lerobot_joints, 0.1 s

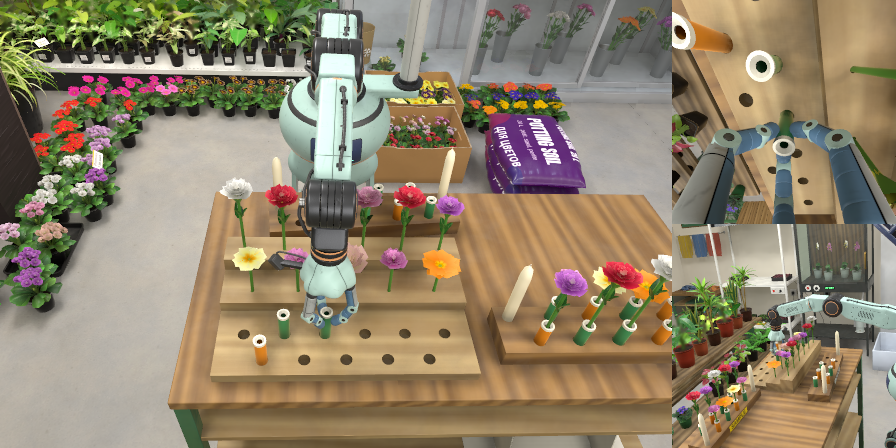R joints 3 65 35 0 69 -140, 718 -39 76, 10 -1 -100, -72 68 -8, 15, tips 0 -15 146, 14 8 146, -14 8 146. Torso joints 305. Base. Camera 1262 -60 820, -73 4 -69, 3 100 3
{"j1.pos": 2.9, "j2.pos": 64.9, "j3.pos": 34.9, "j4.pos": -0.1, "j5.pos": 69.0, "j6.pos": -139.6, "grip.pos": 11, "thumb_x.pos": 0.0, "thumb_y.pos": -14.8, "thumb_z.pos": 145.8, "index_x.pos": 13.8, "index_y.pos": 8.1, "index_z.pos": 146.3, "middle_x.pos": -14.0, "middle_y.pos": 7.7, "middle_z.pos": 145.8, "t1.pos": 304.7, "forward.pos": 0.0, "left.pos": 0.0, "turn_left.pos": 0.0}

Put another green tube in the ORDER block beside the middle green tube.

{"j1.pos": 3.0, "j2.pos": 63.4, "j3.pos": 34.7, "j4.pos": -0.1, "j5.pos": 70.6, "j6.pos": -139.6, "grip.pos": 0, "thumb_x.pos": 0.0, "thumb_y.pos": -3.8, "thumb_z.pos": 140.8, "index_x.pos": -1.2, "index_y.pos": -0.9, "index_z.pos": 137.3, "middle_x.pos": -0.1, "middle_y.pos": 0.8, "middle_z.pos": 137.9, "t1.pos": 304.8, "forward.pos": 0.1, "left.pos": 0.0, "turn_left.pos": 0.0}
